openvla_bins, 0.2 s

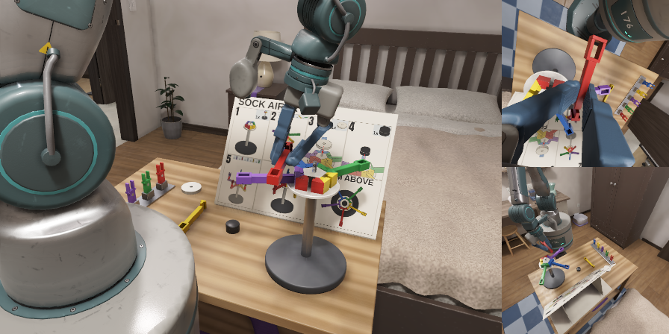R 52 -18 659, -25 83 50, -92 -36 13, 11. Camera 543, 1 -90 -44

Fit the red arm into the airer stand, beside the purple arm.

147 139 117 127 136 133 0
